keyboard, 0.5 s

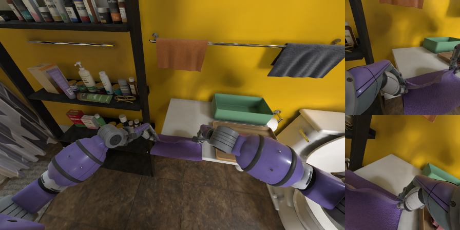R 134 492 316, -14 99 5, 15 -3 99, 0, tips 17 40 125, 26 52 126, 4 46 125, -10 43 56. L -88 499 333, 55 83 -7, -16 2 -99, 0, tips 16 -40 126, 27 -49 125, 8 -48 126, -10 -43 55. Base. Head 9 45. Camera 534, 0 70 71, 100 0 0

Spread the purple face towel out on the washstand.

R> d4 f11 w22 k9 l1 L> d3 f8 w16 k8 j1
